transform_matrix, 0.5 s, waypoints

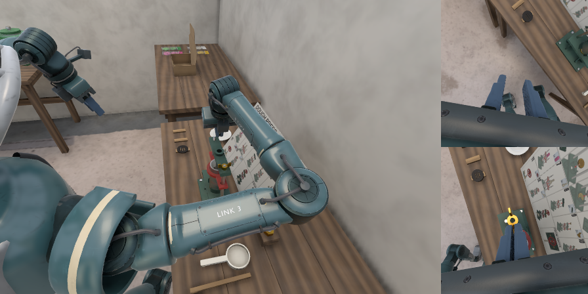R 478 -313 305, 36 9 -93, 35 -94 5, 3. L 404 63 377, 31 -15 -94, -44 -90 0, 30. Base. Camera -79 -402 749, 74 11 -67, 19 -98 5
right matrix: 0.866 0.351 0.357 0.478 0.343 -0.935 0.086 -0.313 0.364 0.048 -0.930 0.305; gripper: 0.003
left matrix: 0.843 -0.443 0.306 0.404 -0.418 -0.897 -0.147 0.063 0.340 -0.004 -0.941 0.377; gripper: 0.030
base: 0.000 0.000 0.000

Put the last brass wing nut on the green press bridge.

right matrix: 0.866 0.351 0.357 0.474 0.344 -0.935 0.087 -0.301 0.364 0.048 -0.930 0.301; gripper: 0.000
left matrix: 0.844 -0.443 0.303 0.404 -0.419 -0.897 -0.144 0.062 0.335 -0.005 -0.942 0.377
